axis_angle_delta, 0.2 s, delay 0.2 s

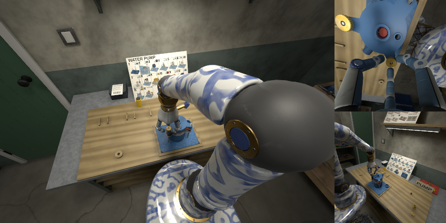R 347 38 170, 1 0 -100, -96 28 -1, 31, tips 0 -23 146, 20 12 147, -20 12 147. Base. Camera 14 131 703, 62 -17 -77, -26 -97 0

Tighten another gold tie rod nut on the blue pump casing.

position: 0.0 0.0 0.0; rotation: 0.06 -0.09 -0.99 0.2; gripper: 1.9; thumb: 0.0 0.6 0.0; index: -0.3 -0.2 0.0; middle: 0.6 -0.4 0.0
base: 0.0 0.0 0.0
